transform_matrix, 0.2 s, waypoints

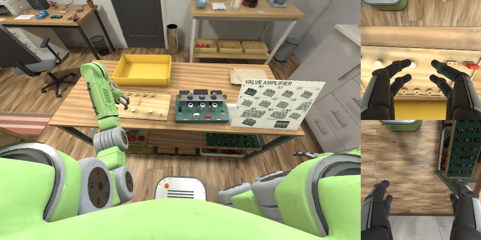R 217 -594 869, 0 0 -100, 100 3 0, 126, tips 18 -74 147, 18 74 147, -18 74 147, -18 -74 147. L 543 383 892, 8 -1 -100, 3 100 -1, 41, tips 18 29 147, 18 -28 146, -18 -29 147, -18 28 147. Base. Camera 100 2 1479, 52 2 -86, 4 -100 0
right matrix: -0.031 1.000 0.000 0.217 1.000 0.031 -0.001 -0.594 -0.001 0.000 -1.000 0.869; gripper: 0.126; thumb: 0.018 -0.074 0.147; index: 0.018 0.074 0.147; middle: -0.018 0.074 0.147; ring: -0.018 -0.074 0.147
left matrix: -0.997 0.026 0.077 0.543 0.025 1.000 -0.011 0.383 -0.077 -0.009 -0.997 0.892; gripper: 0.041; thumb: 0.018 0.029 0.147; index: 0.018 -0.028 0.146; middle: -0.018 -0.029 0.147; ring: -0.018 0.028 0.147
base: 0.000 0.000 0.000

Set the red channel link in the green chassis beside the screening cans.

right matrix: -0.031 1.000 -0.001 0.217 1.000 0.031 -0.001 -0.594 -0.001 -0.001 -1.000 0.868
left matrix: -0.996 0.034 0.084 0.547 0.034 0.999 -0.003 0.437 -0.084 0.000 -0.996 0.889; index: 0.018 -0.028 0.147; middle: -0.018 -0.028 0.147
